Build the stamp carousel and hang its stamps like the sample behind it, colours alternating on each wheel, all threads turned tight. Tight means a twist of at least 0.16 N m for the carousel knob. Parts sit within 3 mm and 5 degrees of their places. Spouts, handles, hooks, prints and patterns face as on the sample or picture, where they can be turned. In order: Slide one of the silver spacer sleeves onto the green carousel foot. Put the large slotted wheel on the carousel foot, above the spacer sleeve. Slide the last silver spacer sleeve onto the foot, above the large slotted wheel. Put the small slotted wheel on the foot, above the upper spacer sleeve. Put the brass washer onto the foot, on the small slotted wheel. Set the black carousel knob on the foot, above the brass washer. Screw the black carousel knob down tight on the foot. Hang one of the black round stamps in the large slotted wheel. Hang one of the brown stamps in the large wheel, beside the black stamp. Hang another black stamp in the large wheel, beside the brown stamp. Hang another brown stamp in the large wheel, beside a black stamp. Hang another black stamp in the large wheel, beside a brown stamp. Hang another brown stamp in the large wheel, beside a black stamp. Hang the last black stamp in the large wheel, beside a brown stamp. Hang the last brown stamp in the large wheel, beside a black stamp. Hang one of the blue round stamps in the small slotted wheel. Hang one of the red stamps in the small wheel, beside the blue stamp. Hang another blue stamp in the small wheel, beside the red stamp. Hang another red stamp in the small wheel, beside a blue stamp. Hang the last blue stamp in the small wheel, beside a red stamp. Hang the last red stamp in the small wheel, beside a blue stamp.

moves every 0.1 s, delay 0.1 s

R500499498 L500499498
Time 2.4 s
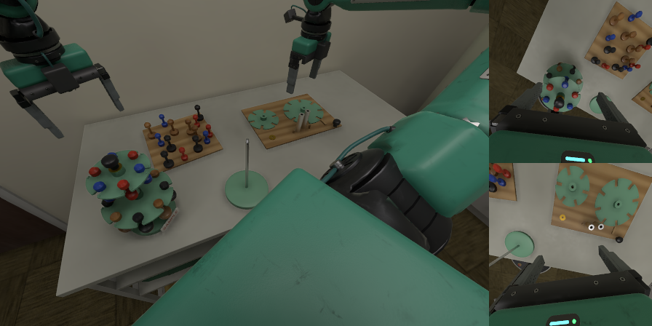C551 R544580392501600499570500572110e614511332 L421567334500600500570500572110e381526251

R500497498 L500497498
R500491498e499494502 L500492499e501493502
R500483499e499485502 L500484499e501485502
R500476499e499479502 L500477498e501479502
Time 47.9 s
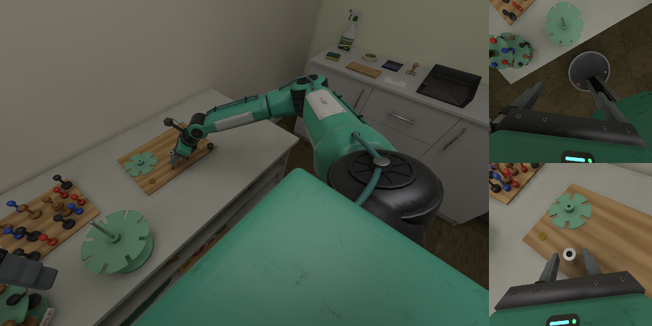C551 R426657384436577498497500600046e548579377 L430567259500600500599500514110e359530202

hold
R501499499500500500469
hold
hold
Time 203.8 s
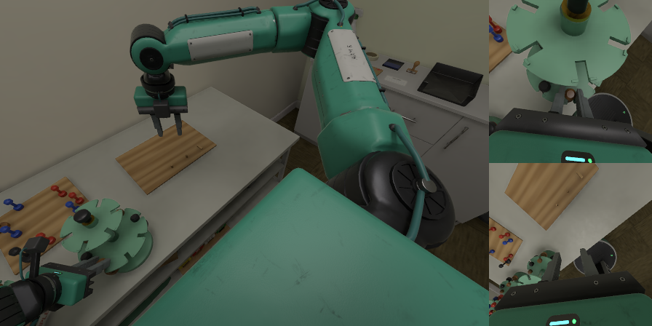C551 R450596355490599499597510521039e546537379 L410639283510582556598500482022e355555183

L481500505500508501500e501478507
L486501505500506501500
L492502504
L497500502500501500500
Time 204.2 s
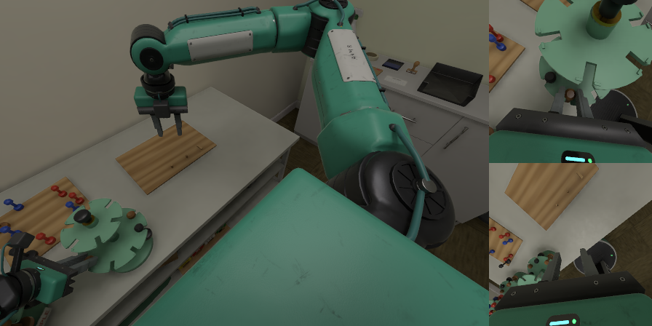C551 R450596355490599499597510521039e546537378 L402640285517582555596500471022e356546184

L500500499500501500515
hold
L501499499
hold
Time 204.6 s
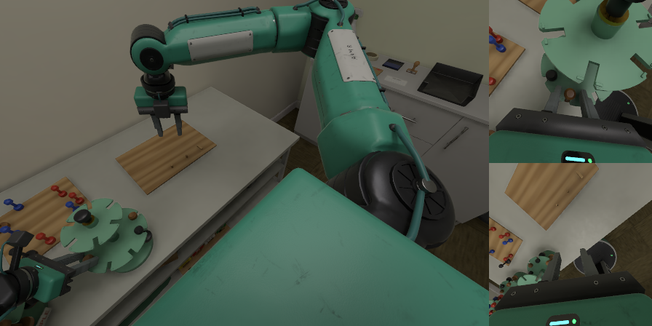C551 R450596355490599499597510521039e546537378 L401640285517582554595500470037e356545185

hold
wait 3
L502500499
hold
hold
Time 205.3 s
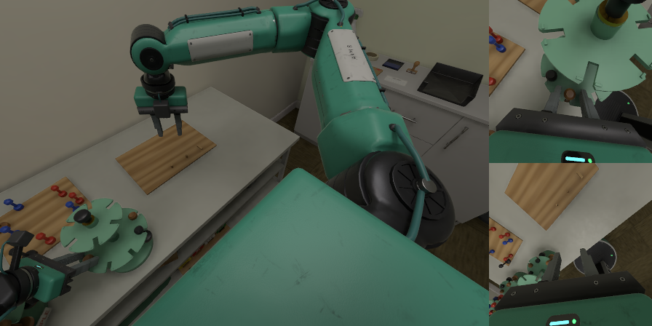C551 R450596355490599499597510521039e546537378 L401640285517582554595500470037e356545185

hold
L499491494
L497482488500499500503
L493473484501494500500
L490470482500488500500
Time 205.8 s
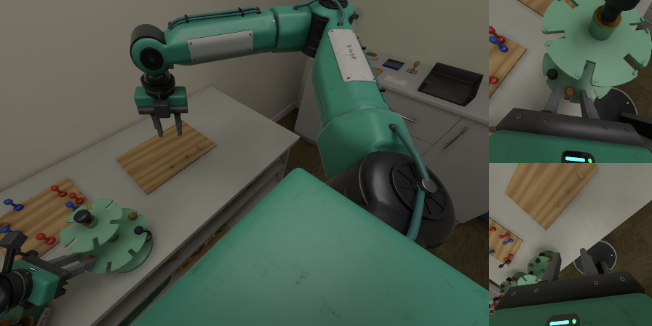C551 R450596355490599499597510521039e546537378 L400637283517582555595500470038e357543181

L488470483500483500500
L487472486500481500500e506508469
L485475490500480500500e505510476
L483477492500480500500e504503483
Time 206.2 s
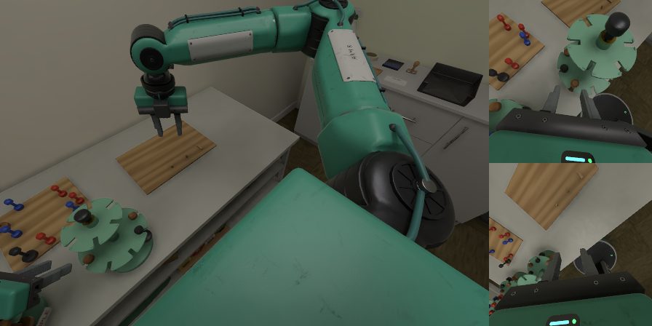C551 R450596355490599499597510521039e546537379 L395624277505582557600500491040e359542166

L482479495500480500500
L480482499500480500500
L479484503500480500500
L477487505500480500500
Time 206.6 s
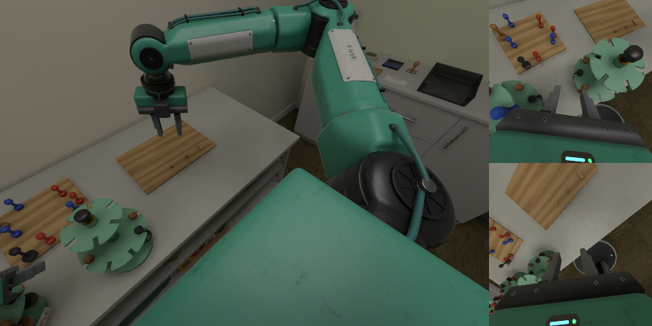C551 R450596355490599499597510521039e546537379 L387616275488582556598500521040e360543161

L475488507500481500500
L473490509500481500500
L473491511500480501500e496492524
L472492512500479501500e496491526
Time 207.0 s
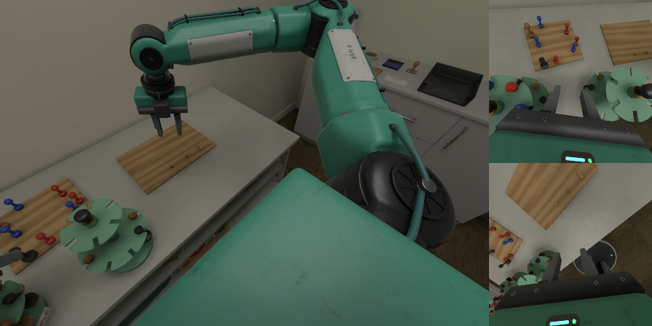C551 R450596355490599499597510521039e546537379 L376611278473582551588499547040e359541166

L472492513500480500500
L473493512500480500500
L474494511500480500500
L475495511500480501500
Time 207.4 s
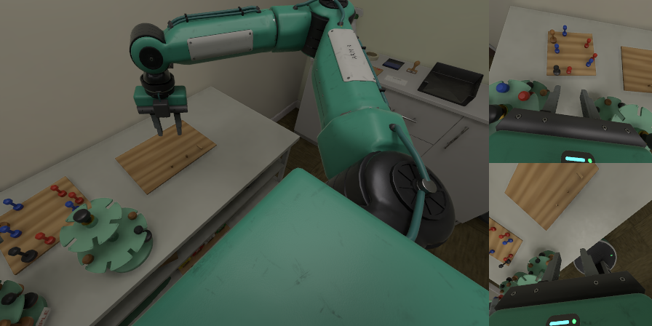C551 R450595355490599499597510521039e546537378 L364608283460582540570500571040e358538175

L477498511500481501500
L479502510500481500500
L482506508500480500500
L484509508500480500500e500501533
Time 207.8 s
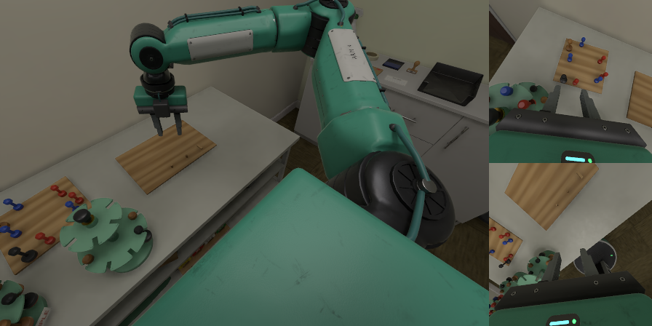C551 R450595355490599499597510521039e546537378 L354608288450582527548500588040e357537186

L488513507500480501500
L490516507500480501500
L493521505500480500500
L495524505500481500500
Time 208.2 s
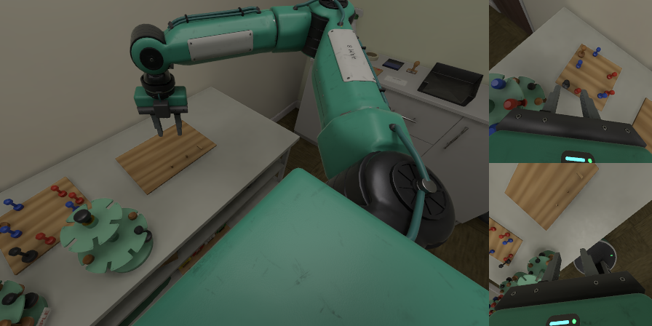C551 R450596355490599499597510521039e546537378 L348614291444582511520500598040e357539199

L497527504500481500500
L498528504500480500500
L498529504501480500500
L498530504501481500500
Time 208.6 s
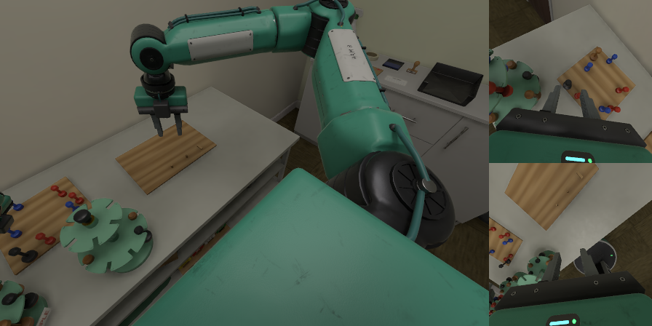C551 R450596354490599499597510521039e546537378 L346625293443582494491500600040e358546211

L496528502500485501500
L494525500500489501500
L493518498
L494512496
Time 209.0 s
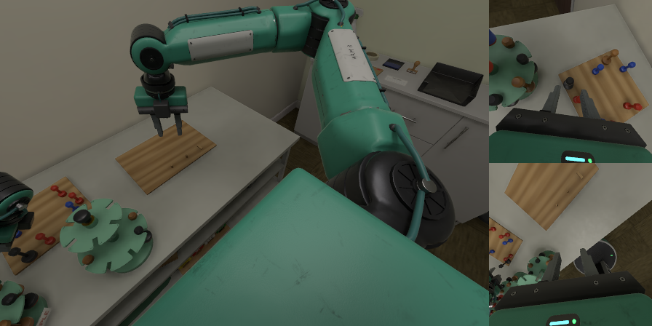C551 R450596354490599499597510521039e546537378 L344637295445582482468500595040e360554220

L497505497500500500500
L499501498
hold
hold
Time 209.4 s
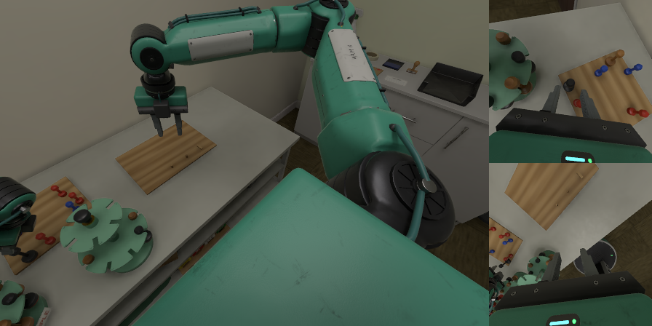C551 R450596354490599499597510521039e546537378 L343641294446582481467500594040e360556220

hold
hold
L499498499
hold
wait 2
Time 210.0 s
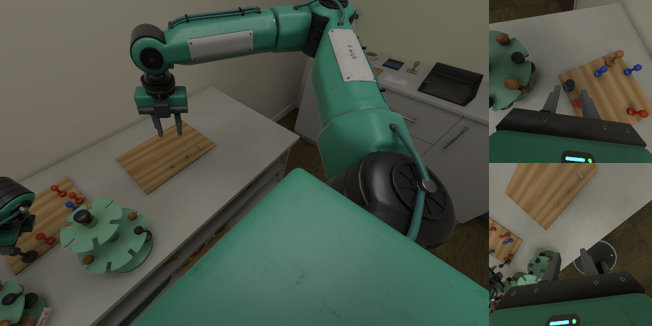C551 R450596354490599499597510521039e546537378 L342640294446582481467500594040e360556220

L497504498
L492510496
L489515495
L489516495
L489515495
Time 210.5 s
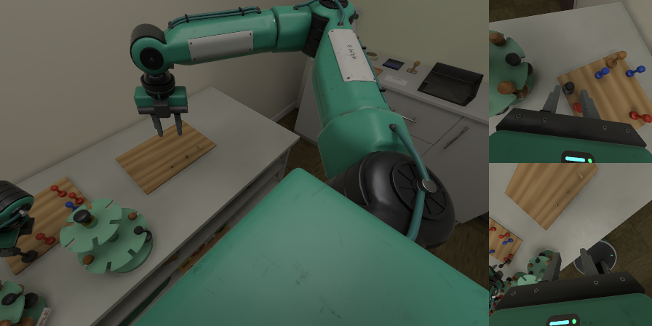C551 R450596354490599499597510521039e546537378 L339644293446582481467500594040e360558219

L491513495
L493511496
L495507497
hold
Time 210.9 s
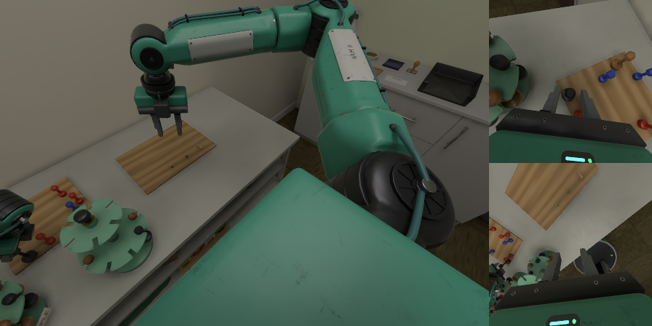C551 R450596354490599499597510521039e546537378 L335650291446582481467500594040e360561219

L500500499
L501499499500500500479
hold
L500499499
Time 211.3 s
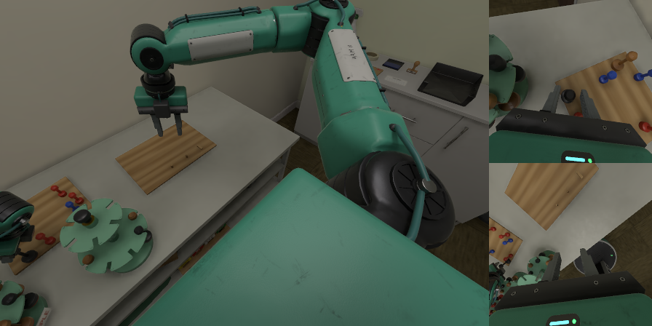C551 R450596354490599499597510521039e546537378 L335651291446582481467500594031e360562219

hold
hold
L501499499500500500495
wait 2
L501489499
L501477500500502500500
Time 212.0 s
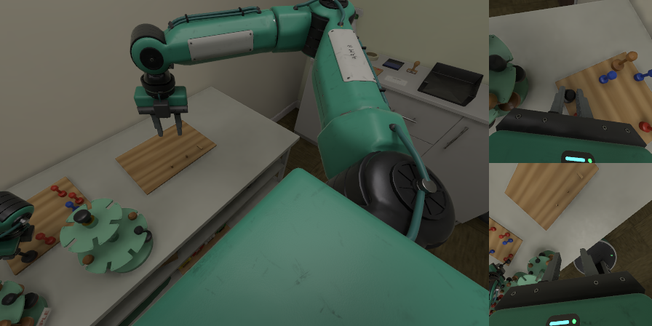C551 R450596354490599499597510521039e546537378 L335651291446582481467500594022e360562219

L503462504501506500500
L506453507500511500500
L507446510500515500500e498468489
L508444512500518500500e499467488
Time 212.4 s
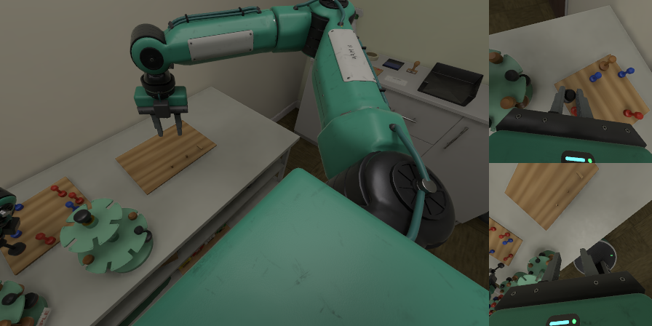C551 R450596354490599499597510521039e546537378 L336635294444582487478500598022e359554215

L509444513500520500500e500469487
L510445511500520500500
L510448507500519500500
L511452501500519500500
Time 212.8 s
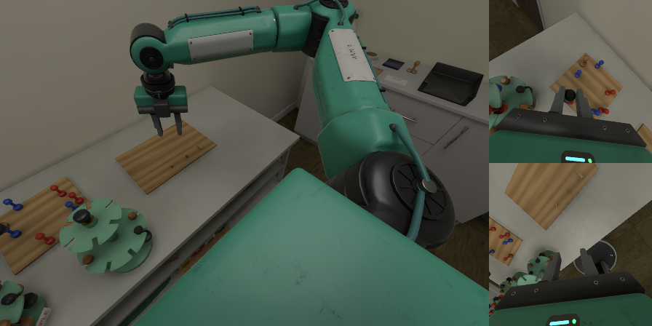C551 R450595354490599499597510521039e546537378 L340611299443582504506500600022e358540209

L514462492500519500500
L516471482500518500500
L516478470500518500500
L514480465500518500500
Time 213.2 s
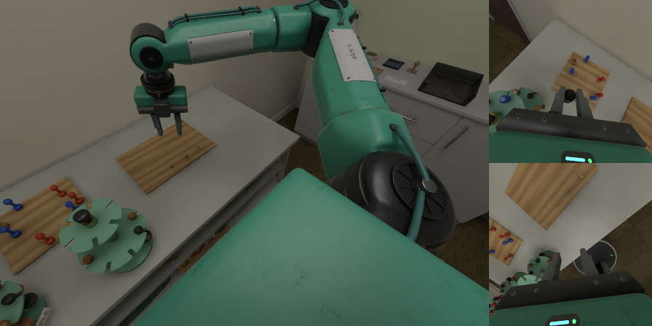C551 R450595354490599499597510521039e546537378 L345597295446582519533500594022e358533196

L509478469500517500500
L505476478500515499500e505495463
L510483486500515499500
L519495489500516500500
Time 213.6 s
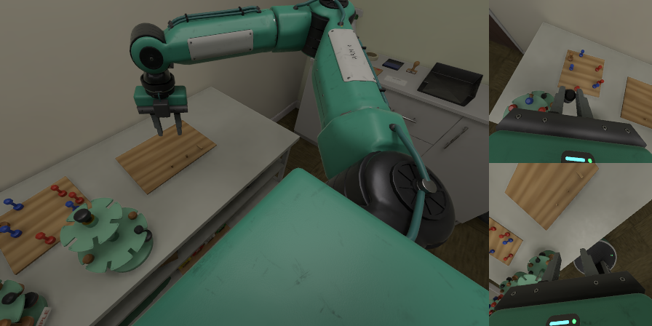C551 R450595355490599499597510521039e546537379 L349588284452582532555499584022e359532176

L529510490500518501500
L536520490500519500500
L542529490500519500500
L545533490500519500500
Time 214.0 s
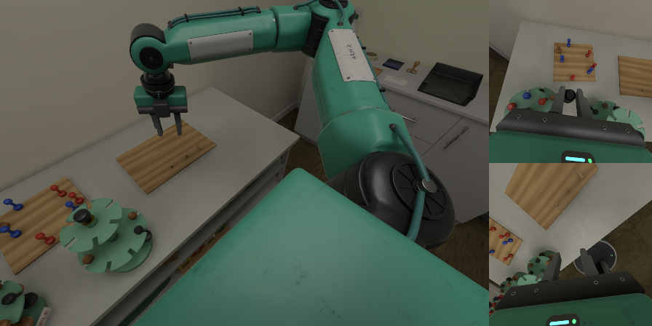C551 R450595355490599499597510521039e546537379 L361593280462582543575500567022e360535167

L547535491500520500500e499514493
L547536490500520499500e499513495
L547536490500520499500
L547536490500520500500
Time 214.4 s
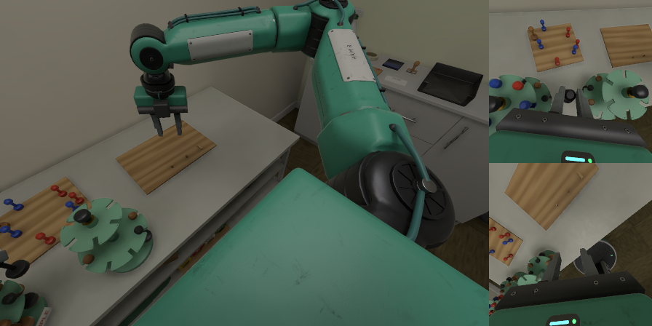C551 R450596355490599499597510521039e546537379 L381608276476582552590500543022e360542163

L547536490500520500500
L547535490500520500500
L546534489499519500500
L544533490499518500500e495516515
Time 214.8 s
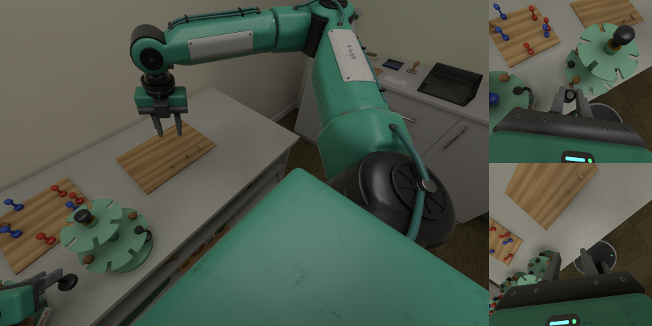C551 R450596355490599499597510521039e546537379 L400624272491582557599500515022e359550164

L539530492500516500500e496518516
L532525495500514500500e498523511
L522518502500510500500e498521513
L513513507500506500500
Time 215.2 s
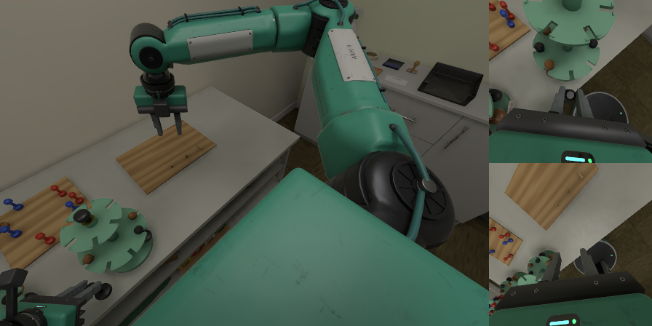C551 R450596355490599499597510521039e546538378 L415636269504582557600500493022e357558169

L505508511500503500500
L500502511
L499500507
hold
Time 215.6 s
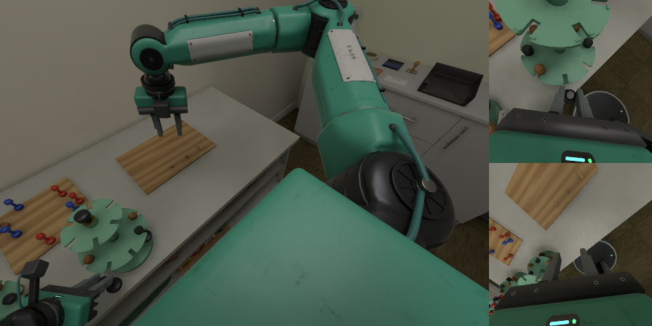C551 R450596355490599499597510521039e546537378 L417639274506582557599500489022e356562175

hold
hold
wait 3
L500500505
L498500512
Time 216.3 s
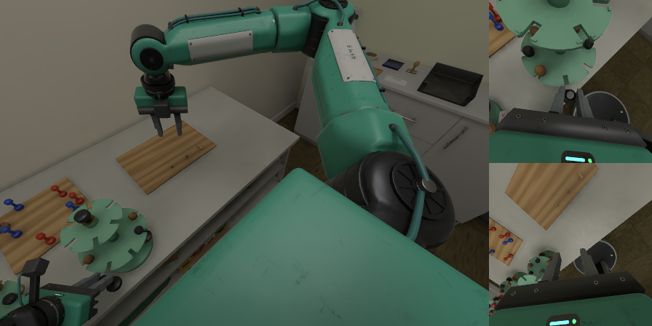C551 R450596355490599499597510521039e546537379 L416639274506582557599500489022e356562176

L497500517
L496499517
L497499515
L495499512501501500500
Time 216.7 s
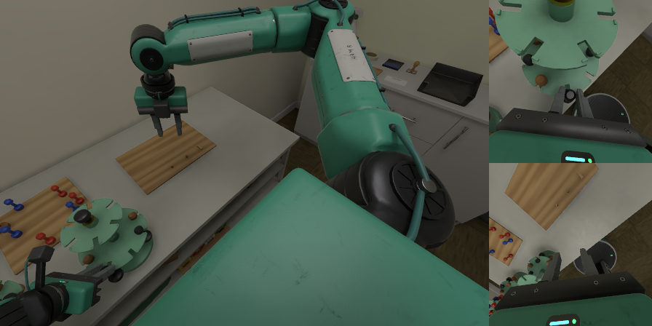C551 R450596355490599499597510521039e546537378 L415639280506582557599500489022e356561182

L491499506501504500500
L485499501500506500500
L481499499500508500500
Re498501500 L480500501500508500500e500477497
